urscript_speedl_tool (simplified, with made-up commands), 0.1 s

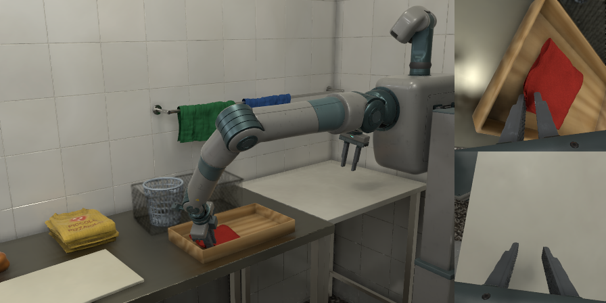R 554 574 2014, -12 98 13, -67 -17 72, 46. L -71 680 1434, 15 83 54, 22 -56 80, 17. Base. Camera 710, -1 24 97, 100 2 0

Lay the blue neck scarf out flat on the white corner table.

right: speedl(in_tool([0.000, 0.000, 0.000, 0.00, 0.00, 0.00]), a=5)
right: rq_move(164)
left: speedl(in_tool([-0.003, -0.008, -0.013, 0.14, -0.01, 0.01]), a=5)
left: rq_move(215)
set_base([0.000, 0.000, 0.00])
